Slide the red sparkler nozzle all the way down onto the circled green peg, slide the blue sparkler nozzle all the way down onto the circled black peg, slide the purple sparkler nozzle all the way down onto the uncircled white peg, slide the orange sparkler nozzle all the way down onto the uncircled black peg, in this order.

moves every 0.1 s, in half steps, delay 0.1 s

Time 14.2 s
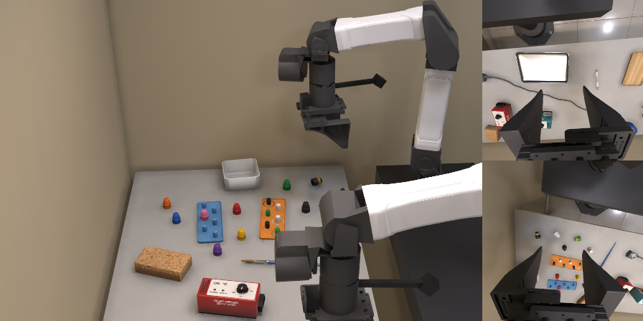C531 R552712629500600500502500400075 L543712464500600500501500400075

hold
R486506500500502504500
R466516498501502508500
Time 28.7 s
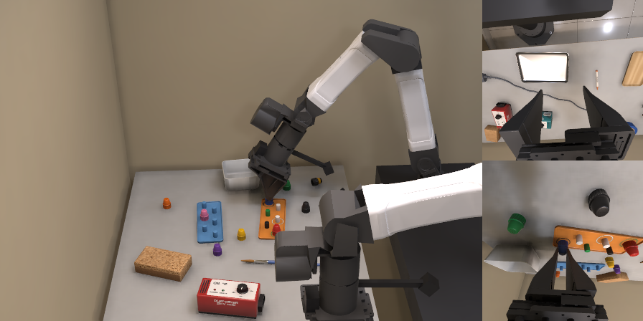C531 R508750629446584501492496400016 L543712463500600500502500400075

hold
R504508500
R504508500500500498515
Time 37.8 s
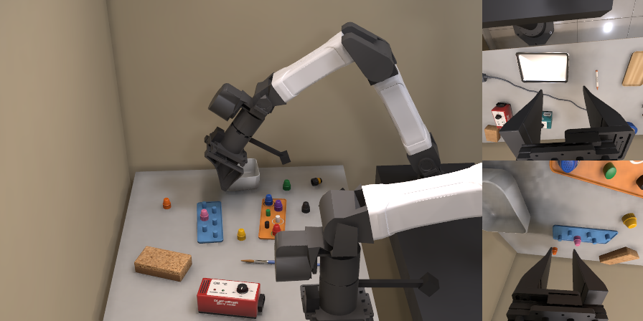C531 R479738625440580499497496400039 L543712463500600500502500400075

R387508513498516504504
R404520509498516504500
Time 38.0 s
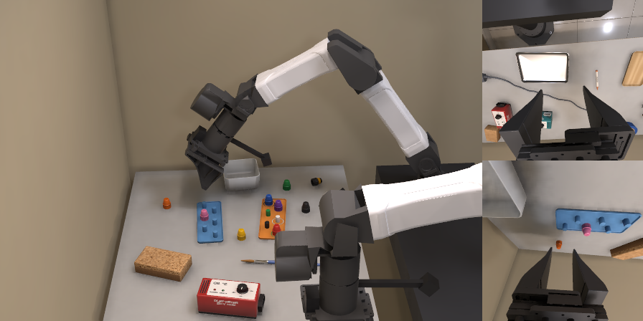C531 R467738627437578502491495400039 L543712464500600500501500400075

R424530507498512502500
R456536503500508500500
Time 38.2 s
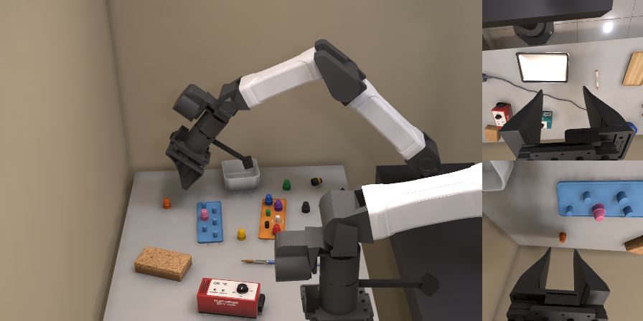C531 R456738628435576505486495401043 L543712464500600500501500400075

R478534501500504498500
R494526499
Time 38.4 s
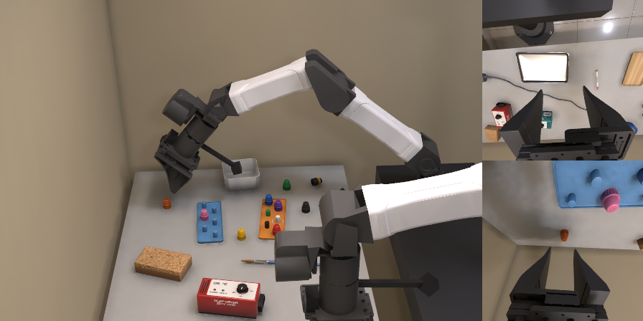C531 R451741629435575507483494402043 L543712463500600500502500400075

hold
hold
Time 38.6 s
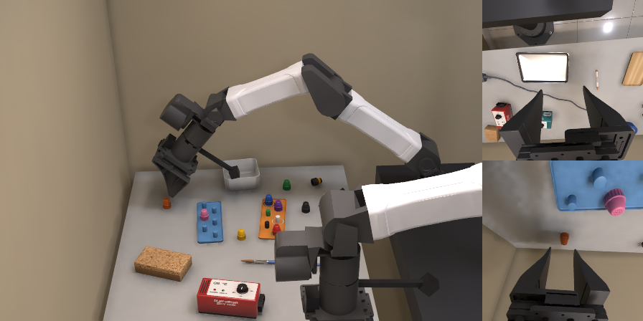C531 R450744629435576507482494402043 L543712464500600500501500400075

hold
R492514497
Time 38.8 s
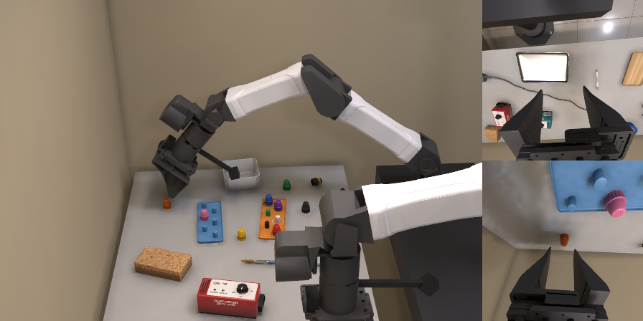C531 R450744629435576507482494402043 L543712464500600500502500400075

R484526498
R480532498
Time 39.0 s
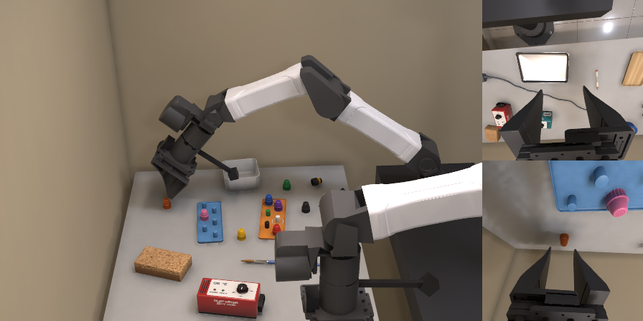C531 R449745629435576507482494402043 L543712464500600500501500400075

R482532498
R486524498
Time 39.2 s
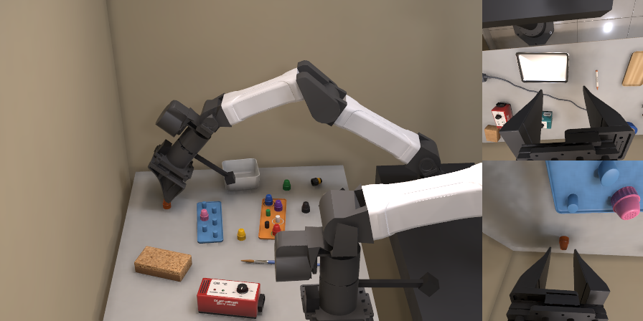C531 R447748629435576507482494402043 L543712464500600500501500400075

R492518497
R496512498
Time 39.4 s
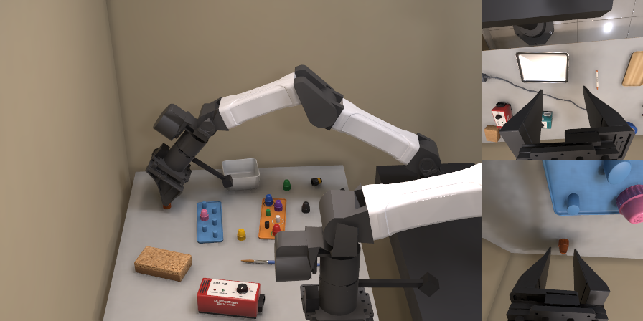C531 R446750629435576507482494402043 L543712463500600500502500400075

hold
hold
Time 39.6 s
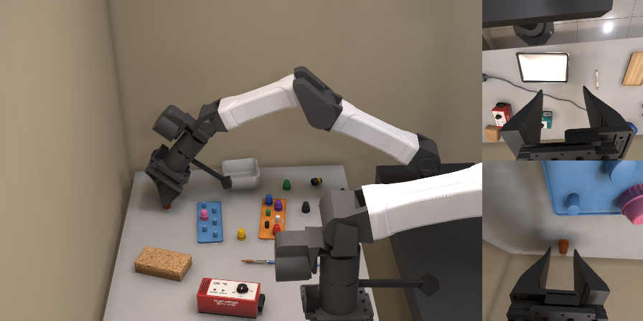C531 R445750629435576507482494402043 L543712464500600500502500400075

R502506496500500498460
R502506498500500498460
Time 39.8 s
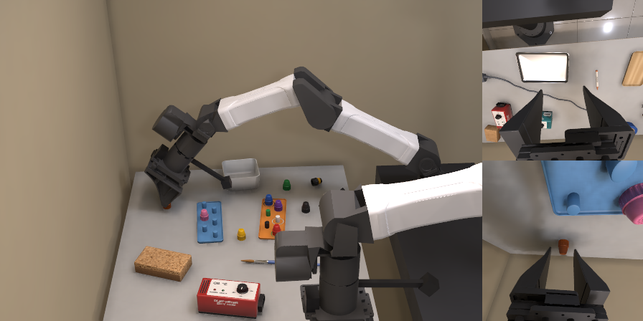C531 R445750629435576507483494402043 L543712464500600500501500400075

R500506498500500500464
hold
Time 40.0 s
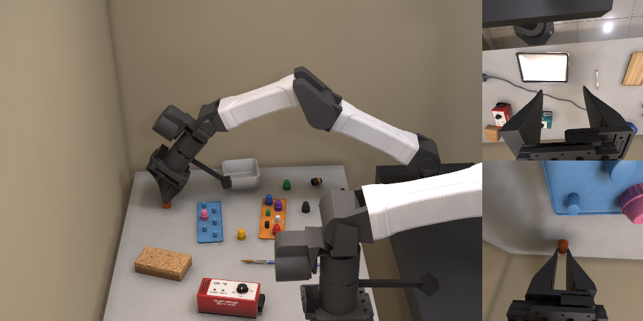C531 R445750629435576507483494402016 L543712464500600500501500400075

hold
hold
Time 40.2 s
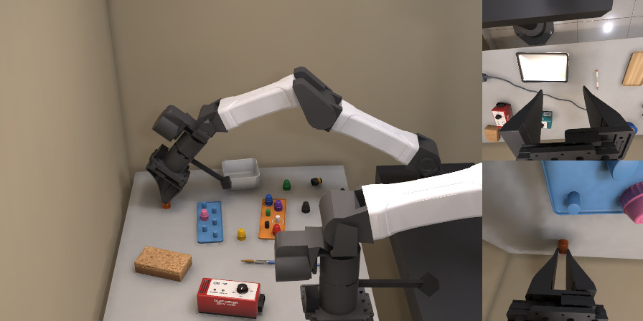C531 R445750629435575507483494402016 L543712464500600500501500400075

R504482498
R508456497
R523430487500500498500
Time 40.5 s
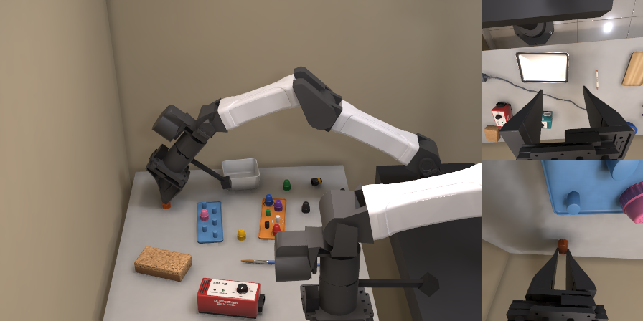C531 R445749629435576507482494402016 L543712463500600500502500400075

R542414479
R567426468
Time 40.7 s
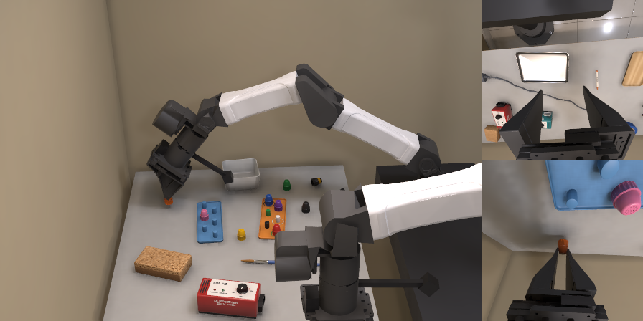C531 R447745628437577507482494402016 L543712463500600500502500400075

R588454460500500502500
R601480454
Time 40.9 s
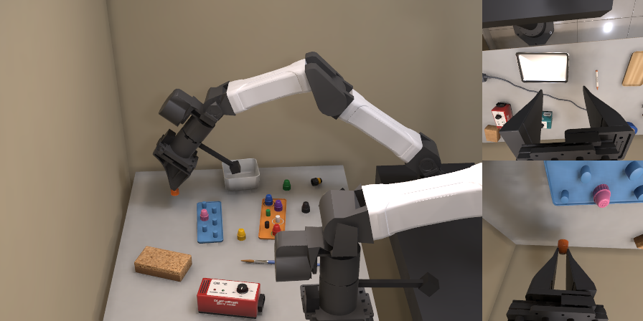C531 R453737625436577507482494402016 L543712464500600500501500400075

R608496455
R610502457
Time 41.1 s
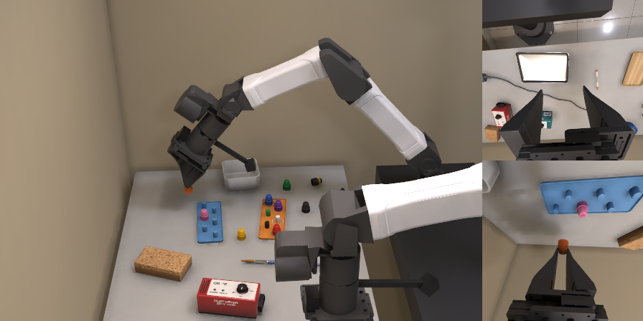C531 R463734621436576507483494402016 L543712464500600500501500400075

R610502459498500498500
R606498459
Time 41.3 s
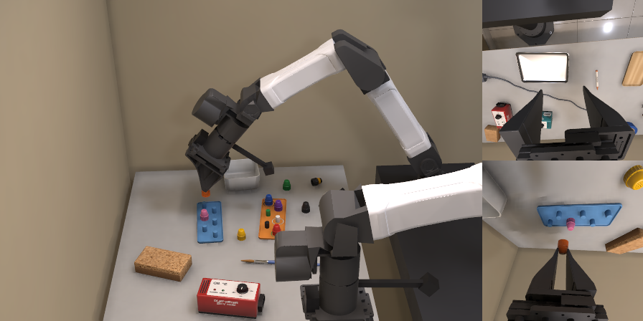C531 R474735616436577507483494402016 L543712463500600500502500400075

R606496459
R604504458
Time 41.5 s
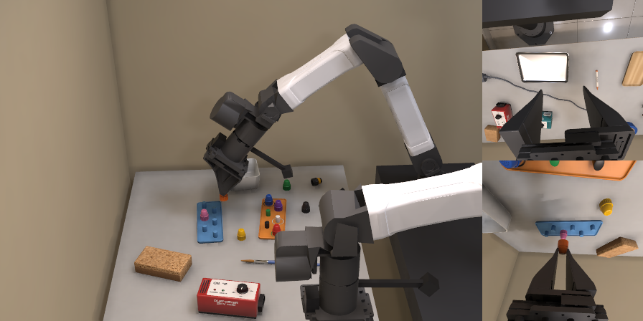C531 R484735613437577506483493402016 L543712464500600500501500400075

R596516461
R577534469
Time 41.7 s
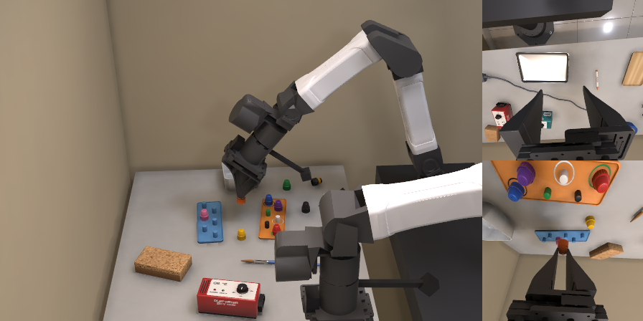C531 R494735608437577506483493402016 L543712464500600500501500400075

R554544480
R529544491
